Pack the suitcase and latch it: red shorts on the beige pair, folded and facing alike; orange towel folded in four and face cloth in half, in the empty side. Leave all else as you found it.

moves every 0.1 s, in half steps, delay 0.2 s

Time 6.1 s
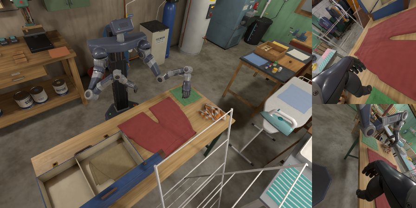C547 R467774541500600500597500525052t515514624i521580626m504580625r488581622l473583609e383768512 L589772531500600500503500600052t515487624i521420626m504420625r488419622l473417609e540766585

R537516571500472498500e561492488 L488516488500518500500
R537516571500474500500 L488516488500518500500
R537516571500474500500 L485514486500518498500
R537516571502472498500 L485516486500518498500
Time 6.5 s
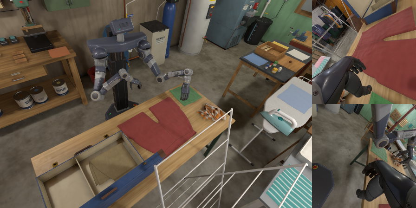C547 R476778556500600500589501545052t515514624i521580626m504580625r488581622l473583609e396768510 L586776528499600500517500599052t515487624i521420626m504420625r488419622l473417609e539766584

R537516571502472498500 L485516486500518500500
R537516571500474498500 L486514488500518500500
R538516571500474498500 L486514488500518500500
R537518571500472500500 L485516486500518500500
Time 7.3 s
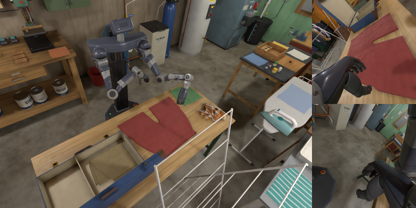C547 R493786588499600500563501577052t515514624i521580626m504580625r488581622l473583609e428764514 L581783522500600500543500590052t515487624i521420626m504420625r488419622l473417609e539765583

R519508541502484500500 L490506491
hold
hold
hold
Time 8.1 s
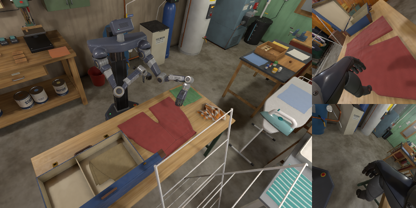C547 R499788599500600500551500586052t515514624i521580626m504580625r488581622l473583609e440761520 L579786520499600499552501586052t515487624i521420626m504420625r488419622l473417609e539764581

hold
hold
hold
B502502498
B508507492
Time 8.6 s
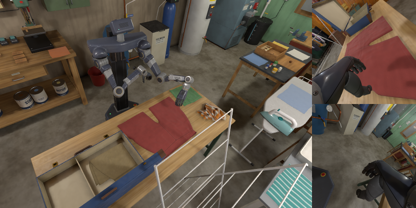C547 R499788598500600500551500586052t515514624i521580626m504580625r488581622l473583609e440761520 L579786520499600500551501586052t515487624i521420626m504420625r488419622l473417609e539764581

B517515483
R502500498 B526523475
B534530467
B540534461
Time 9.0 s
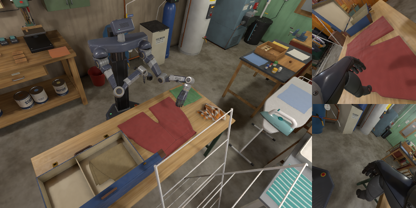C547 R503788596500600500553500585052t515514624i521580626m504580625r488581622l473583609e442761518 L580785515500600499554501584052t515487624i521420626m504420625r488419622l473417609e543764577

B545538457
L496498501 B548540454
B549541453
B548540453
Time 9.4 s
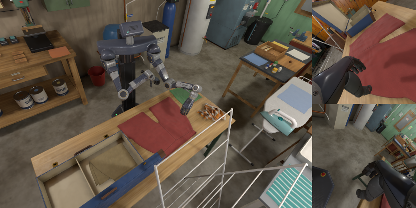C547 R523788579500600500563500578052t515514624i521580626m504580625r488581622l473583609e453761509 L591786491499600500563501578052t515487624i521420626m504420625r488419622l473417609e560764557

B546539456
B542535460
B536531465
B529525472
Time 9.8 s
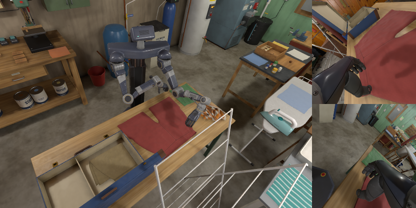C547 R543788556499600500573500568052t515514624i521580626m504580625r488581622l473583609e464761497 L598786459499600500573501568052t515487624i521420626m504420625r488419622l473417609e577764529

B520518480
B511510488
hold
hold
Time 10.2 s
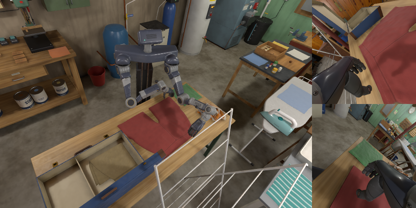C547 R555788540499600501579500561052t515514624i521580626m504580625r488581622l473583609e470762489 L600787438499600500579501561052t515487624i521420626m504420625r488419622l473417609e585764511

hold
hold
hold
hold
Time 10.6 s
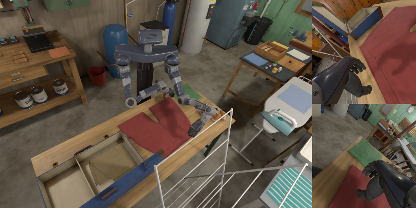C547 R554788540500600500579500561052t515514624i521580626m504580625r488581622l473583609e471762489 L599786438499600500580501561052t515487624i521420626m504420625r488419622l473417609e586764509

hold
hold
hold
hold
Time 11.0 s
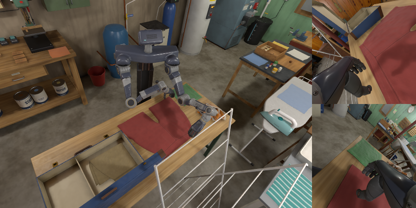C547 R555788540500600500579500561052t515514624i521580626m504580625r488581622l473583609e471761488 L600786437499600500580501561052t515487624i521420626m504420625r488419622l473417609e586764509

R505516517 L505518519
R512532532 L513536538
R515538542 L514544546
R515538542 L514542546
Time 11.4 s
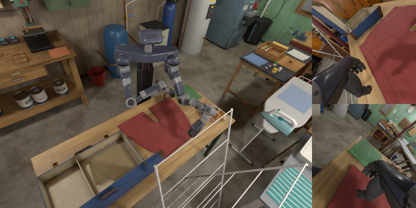C547 R555790541500600500580500561052t515514624i521580626m504580625r488581622l473583609e471762489 L600788439499600500580500561052t515487624i521420626m504420625r488419622l473417609e586765510

R515538538 L514544544500500498500
R512536534 L513542540
R508528523 L506532525
R502522510500500498500 L502522510
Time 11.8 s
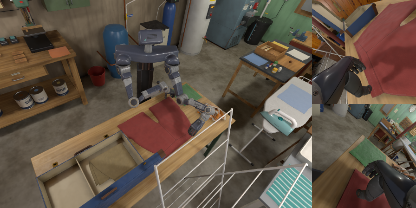C547 R559798549499600500579500561052t515514624i521580626m504580625r488581622l473583609e476765494 L604798449500600500580500561052t515487624i521420626m504420625r488419622l473417609e585773518

R498520500 L498518502
R498518498 L496518501
R498518500 L498518500
R498518502 L498516500
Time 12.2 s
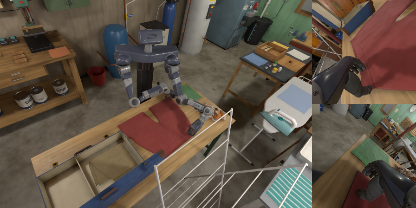C547 R561804552500600500579500561052t515514624i521580626m504580625r488581622l473583609e476768496 L605804452500600500580500561052t515487624i521420626m504420625r488419622l473417609e584775521

R498510502 L498510502
hold
hold
R498504500 L498504502
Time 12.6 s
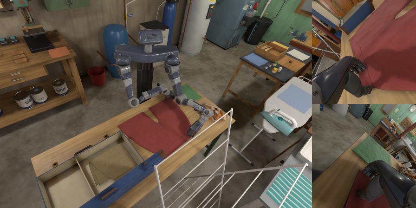C547 R561808552500600500579500561052t515513624i521580626m504580625r488581622l473583609e475769497 L605807452500600500580500561052t515487624i521420626m504420625r488419622l473417609e583776522

R498506500 L498506502
R498506502t501500501 L498506502
Li500499499
R498506500 Lm500499500
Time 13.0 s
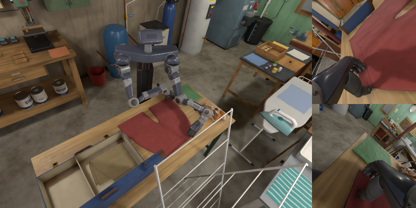C547 R561808552500600500579500561052t515513624i521580626m504580625r488581622l473583609e475769497 L605808452500600499580501561052t515487624i521420626m504420625r488419622l473417609e583776522

hold
Rt501504500i500496500m500496500r500496500l500495500 Lt500496500i500504500m500504500r500504500l500505500
R498504500i500495500m500495500r500495500 Lt500495501i500505501r500505500
Ri500495500m500495500r500495500l500495500 L498502502t500495500r500505500l500505500
Rt500505500i500494500m500495500r500495500l500495500 L498502502t500496500i500505500m500504500r500505500l500505500
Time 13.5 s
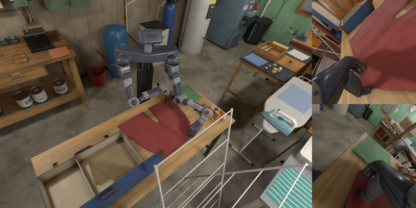C547 R561808552500600500579500561051t515513625i521579626m504580625r488580622l473582609e475769497 L605808452500600499580501561052t515486624i521420625m504420625r488420622l473418609e583776522

Ri500494500m500495500r500495500l500495500 Lt500495500i500505500m500504501r500505500l500505500
Ri500494500m500495500r500495500l500495500 Li500505500m500504501r500505500l500505500
R498504502t500506499i500493499m500495500r500495500l500495500 Lt500496500i500505500m500505500r500505500l500505500
Rt500506499i500493499m500495500r500495500l500495500 Lt500495500i500506500m500505500r500505500l500505500
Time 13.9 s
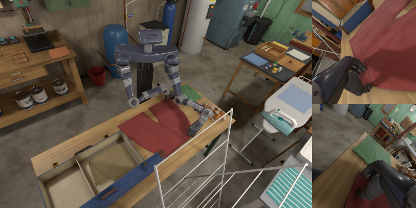C547 R561808552500600500579500561042t515515625i521571626m504572625r488573622l473574609e475769497 L605808451500600499580501560042t515481625i521424625m504424625r488427622l473426609e583776522

Rt500507500i500494500m500495500r500495500l500495500 Lt500495500i500506500m500506500r500505500l500505500
Ri500496500m500495500r500495500l500495500 Lt500495500i500506500m500505500r500505500l500505500
Rt501506500i500496500m500495500r500495500l500495500 Lt500494500i500506500m500505500r500505500l500505500
Rt501507500i500495500m500495500r500495500l500495500 Lt500494500i500507500m500506500r500505500l500505500
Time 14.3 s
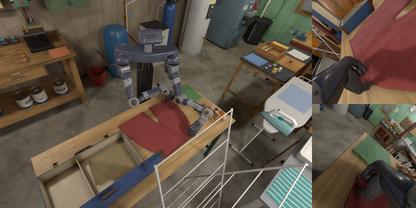C547 R561808552500600500579500561032t514518625i521564625m504566625r488567622l473568609e475769497 L605807451500600499580501560033t515476625i521429626m504429626r488433622l473432609e583776522

R498504502t501508499i500495500m500495500r500495500l500495500 Lt500494500i500507500r500505500l500505500
Rt501508500i500495500m500495500r500495500l500495500 Lt500494499i500508499m500506499r500505500l500505500
Rt501508500i500495500m500495500r500495500l500495500 Lt500494499i500508499m500506499r500505500l500505500
Rt501508500i500495500m500495500r500495500l500495500 Lt499494499i500508499r500505500l500505500
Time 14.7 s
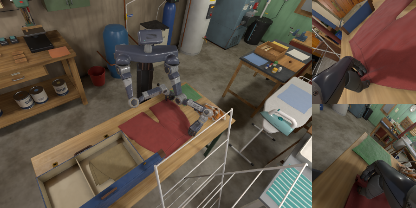C547 R560808552500600500579500561022t514522625i521559625m504560625r488561622l472562609e475769497 L605807451500600499580501560022t515470625i521434626m504434626r488440622l472438609e583776522

Rt501509499i500495500m500495500r500494500l500495500 Lm500504500r500505500l500505500
Rt501510499i500494500m500495500r500494500l500495500 Lt499496500i500507499m500504500r500505500l500505500
Rt501505499i500494499m500494500r500494500l500495500 Lt500496500i500502499m500504500r500506500l500505500
Ri500494498m500494499r500494500l500495500 Lt500496500m500504500r500506500l500505500
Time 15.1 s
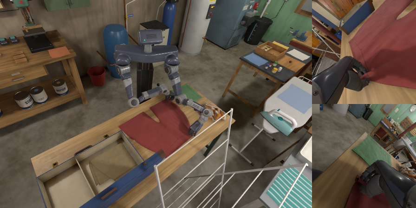C547 R560807552500600500579500561011t514528625i521553626m504555626r488554622l472556609e475769497 L605807451500600499580501560011t515465624i521440626m504440625r488445622l472444609e583776522

Rt501503499m500494499l500496500 Lt500494500m500504501r500505500l501504500
Rt502513497i499496498m500497498 Lt500494500m500505500
Rt504528491i499489495m501495496 Lt500493499i499500500m500503500
Rt506541483i498482492m501491495 Lt500493499m500502499r500497499l500499500
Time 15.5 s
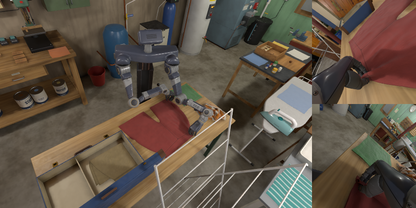C547 R561807552500600500579500561008t514527625i521549625m504550626r487548622l472550609e475769497 L605807452500600499580501560007t516463625i521441625m504443626r487452622l472450609e583776522

Rt507541480i498481490m501490494 Lt501481493i499508498m500505498r500496499l500496500
Rt507537481 Lt503468485i499515495m500509496
Rt507538481i497479489m500488494 Lt505459477i499521491m501513494
hold
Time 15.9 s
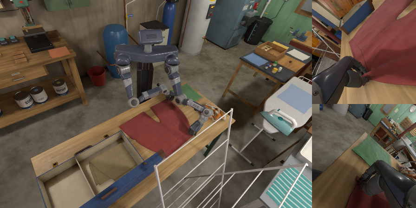C547 R561808552500600500579500561000t513535624i521549625m505551625r487548622l472549609e475769497 L605807452500600499580500560003t516460625i520441625m504443626r487449621l473448609e583776522

Lt504463478
Rt508538481i497477489
Rm504488494
hold
R496490499t508539480e499492492 L498496498502498500500
R491470495502502498500i497477488e496488487 L498484498502496498500
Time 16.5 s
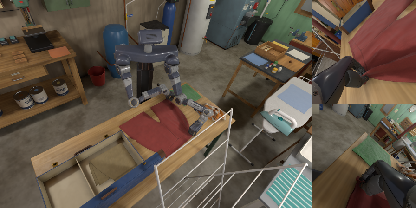C547 R561808552500600500579500561000t512535624i521549625m501550625r487548622l472549609e475769497 L605807452500600499580500560000t516457624i517440625m505445625r487448621l473447609e583776522

R489456494 L495474497502496498500
R489450494504502497500m504487494 L493470497500496498500
R489450496503502495500 L493468497500496498500
R489450496 L494470499502494498500
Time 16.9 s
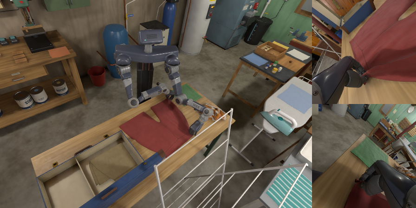C547 R560804551501600501580499560000t512535624i521549625m501550625r487547622l472549609e474767495 L605806451501600500579499562000t516457624i517440625m505445625r487448621l473447609e583776521

R486454492502502498500t508540480 L493472497
R482462487502502498500 L491476493500496500500
R479466483502500498500 L488480492500496500500
R479468483502500498500m504486493 L488480492502496498500
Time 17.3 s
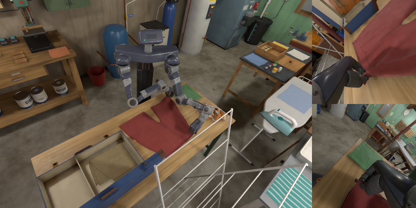C547 R557792549504600503581495559000t513535624i521548625m501550626r487547622l472549609e473765492 L604799450502600501577498564000t516457624i517440625m505445625r487448621l473447609e583775520

R479468485502502498500 L489480494
R479468485502502498500 L489480494500498498500
R479468485502500498500 L489480494500496500500
R479468485502500498500 L489480494500496500500
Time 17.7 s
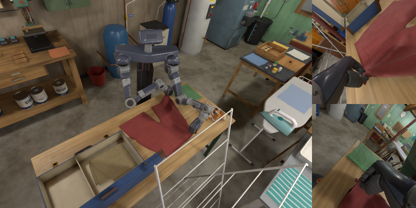C547 R553784545506600504581493558000t513535624i521549625m502550627r487547622l472549609e469764490 L602795448502600502575497566000t516457624i517440625m505445625r487448621l473447609e583774518

R477470482502502498500t507540479e477490486 L486480492502496498500
R472474476502502498500 L484482489
R467476475502502498500 L483484487500498500500
R465476476 L484486489500496500500
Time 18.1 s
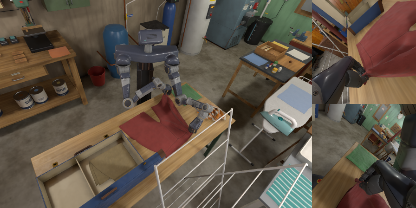C547 R549777541508600505581490557000t513535624i521549625m503550627r487547622l472549609e465763488 L600791447503600503573496568000t516457624i517440625m505445625r487448621l473447609e582773517

R467478475502500498500 L484486489
R467478475502500498500 L484486489502496498500
R467476475502502498500 L482486487
R467476473502502498500 L482484487500496498500
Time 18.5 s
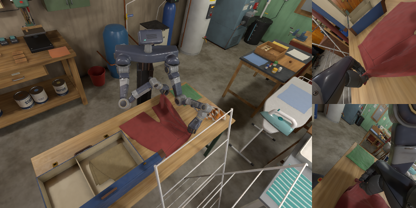C547 R542772536510599507582488556000t513535624i521549625m503550627r487547622l472549609e457763486 L596788444503600503572496570000t516457624i517440625m505445625r487448621l473447609e581772514

R467476473502500498500 L484484489
R467478475502500498500 L484484489500496500500
R469480475502502498500 L482488487
R467488473 L482492487502498500500
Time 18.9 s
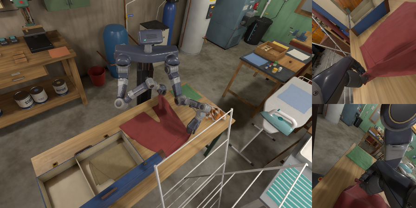C547 R536768530512599508582485555000t513535624i521549625m503550627r487547622l472549609e449763486 L593785441504600504570494571000t516457624i517440625m505445625r487448621l473447609e580770512

R467492473502500498500 L483492487502498498500
R467492473502500498500e461504507 L484494489500496498500
R467492473 L482494489
R467492475500502498500 L482494489500498500500
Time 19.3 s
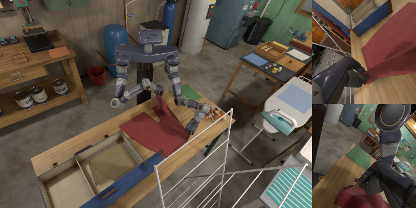C547 R529764523514599509582483554000t513535624i521549625m503550627r487547622l472549609e442764488 L589783437505600505568493573000t516457624i517440625m505445625r487448621l473447609e579769510

R467492475502502498500 L483494487502496500500
R467492473 L483494487
R467492473502500500500 L482492487500498498500
R467492473502502498500 L482494489500498498500
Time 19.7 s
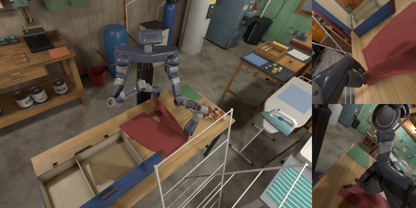C547 R522763517516598510582481553000t513535624i521549625m503550627r487547622l472549609e434765490 L586782434505600506566492574000t516457624i517440625m505445625r487448621l473447609e578768508

R467492475 L484494489500496500500
R467492475500500498500 L484494489
R477494482 L488494492500498500500
R489498494 L493496497
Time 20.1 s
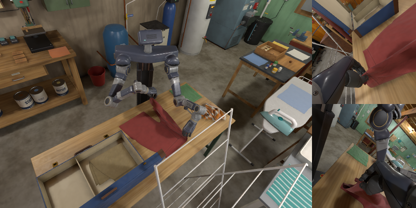C547 R515761512518598511583479552000t513535624i521549625m503550627r487547622l472549609e428767493 L583781432506600506565492575000t516457624i517440625m505445625r487448621l473447609e577767507

hold
R500498502
R500498502
hold
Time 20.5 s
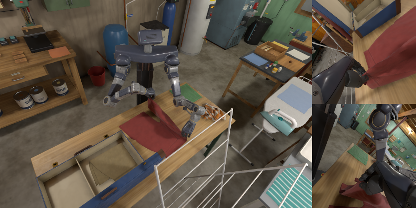C547 R511761508518598511582479553000t513535624i521549625m503550627r487547622l472549609e426767495 L581781430505600506564492576000t516457624i517440625m505445625r487448621l473447609e576766506

hold
L499496504
hold
hold
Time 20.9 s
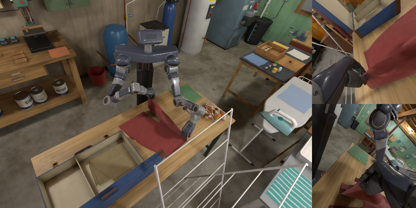C547 R511760508518598511582479553000t513535624i521549625m503550627r487547622l472549609e426767494 L581781430505600506564492576000t516457624i517440625m505445625r487448621l473447609e576766506

hold
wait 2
R486502490502502498500 L493500495502498498500
R472504478 L486500490
R465504474502500498500 L482500487500498500500
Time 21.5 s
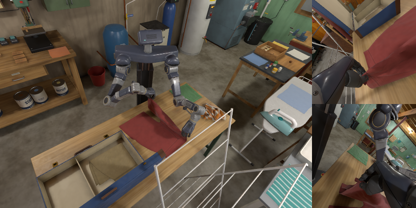C547 R511760508518598511582479553000t513535624i521549625m503550627r487547622l472549609e426767494 L581780430505600507564492576000t516457624i517440625m505445625r487448621l473447609e576766506

R467506473502500498500e475504519 L482502487500496500500
R467506473 L484502489
R467504473502502500500 L484500489500498498500
R469504475502502498500 L484500489
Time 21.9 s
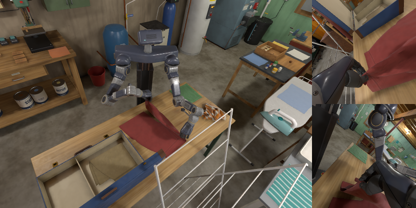C547 R504762502520597512582476551000t513535624i521549625m502550627r487547622l472549609e421769499 L577781427506600507563491577000t516457624i517440625m505445625r487448621l473447609e574766505

R469506475 L484502489502496500500
R467506473500500498500 L483502487
R467504473 L483500487500498500500
R467504475502502498500e475490508 L486500488500498498500
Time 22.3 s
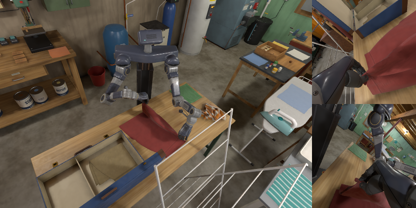C547 R497763496522597513582474550000t513535624i521549625m502550627r487547622l472549609e418770503 L573782424506599509561489579000t516457624i517440625m505445625r487448621l473447609e573765503

R469506475e465482506 L486502488500496498500
R469510475e471486509 L484504489
R469516475502500498500e476490512 L484508489500496500500
R469520475502502498500e472488515 L486510488
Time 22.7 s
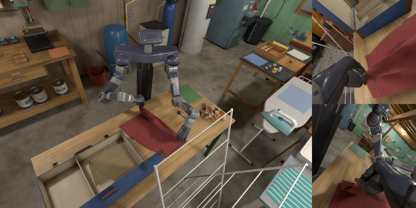C547 R490765490524596514583473549000t513535624i521549625m502550627r487548622l472549609e413769505 L570782421507599509559489580000t516457624i517440625m505445625r487448621l473447609e571763502

R469520473502502498500e478492512 L484510489502496500500
R469520475502502498500e488498510 L484508489
R469520475502502498500e483492509 L486508488500498498500
R469520475e479484506 L486508488500496498500
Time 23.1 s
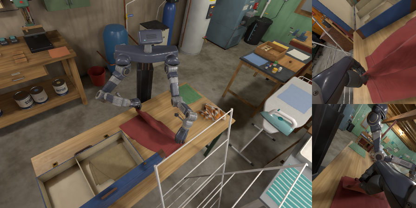C547 R484769484526595515582470548000t513535624i521549625m502550627r487548622l472549609e407767509 L566785418507599510557488581000t516456624i517440625m505445625r487448621l473447609e570763501

R469520475500500498500e483488505 L484510489
R469518475502502498500e490494504 L484510489500498500500
R472518476502502498500e488490502 L488508490500496500500
R483510487r500499499e490488500 L493506495
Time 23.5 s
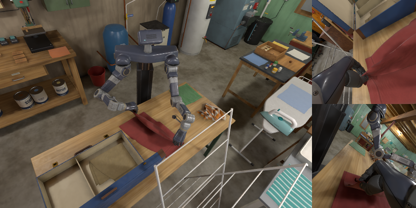C547 R477774478528595516582468547000t513535624i521549625m502550627r487548622l472549609e404765511 L563787415508599511556487582000t516456624i517440625m505445625r487448621l473447609e568762500

hold
L500498502
hold
R500500502
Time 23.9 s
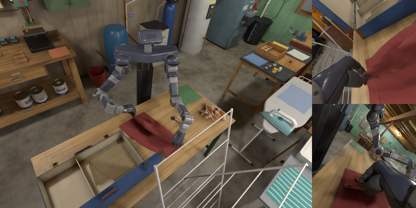C547 R474776475529594516582467546000t513535624i521549625m502550627r487548622l472549609e402763511 L562788413507599511554487583000t516456624i517440625m505445625r487448621l473447609e567761499

hold
hold
R493506497 L498504500
R486520490502500498500 L495510497502498500500
R482528487501502496500 L491514493502496498500
